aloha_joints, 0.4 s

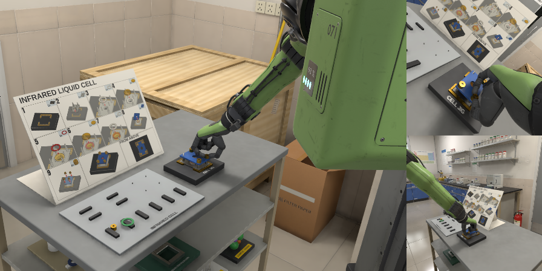R joints -47 62 55 15 86, 154 -675 46, 0 0 -100, 86 -51 0, 2, tips 14 35 106, 22 58 109, 6 45 69, -10 41 62. Torso joints 895. Base. Camera 320 457 658, -12 -90 -42, -99 10 7
[-0.820, 1.082, 0.957, 0.262, 1.493, 0.02, 0.014, 0.035, 0.106, 0.022, 0.058, 0.109, 0.006, 0.045, 0.069, -0.010, 0.041, 0.062, 0.895, 0.000, 0.000, 0.000]

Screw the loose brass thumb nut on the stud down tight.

[-0.821, 1.083, 0.958, 0.260, 1.494, 0.00, 0.020, 0.037, 0.104, 0.019, 0.056, 0.106, 0.006, 0.045, 0.069, -0.010, 0.041, 0.062, 0.895, 0.000, 0.000, 0.000]
